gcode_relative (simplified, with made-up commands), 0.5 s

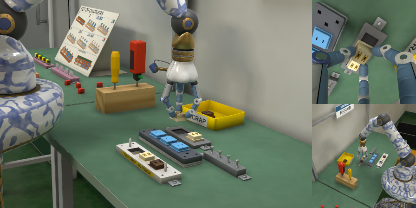R 412 -296 73, 0 1 -100, 91 -41 -1, 32, tips 0 -24 146, 20 12 147, -21 12 146. Base. Camera -674 -937 467, 80 53 -28, 56 -83 3

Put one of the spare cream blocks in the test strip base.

G91 G1 X-106.8 Y1.1 Z7.0 A0.0 B0.0 C0.0 S17.3
M100 (index) -1.8 -0.5 -0.7
M100 (middle) 2.1 -0.6 0.1
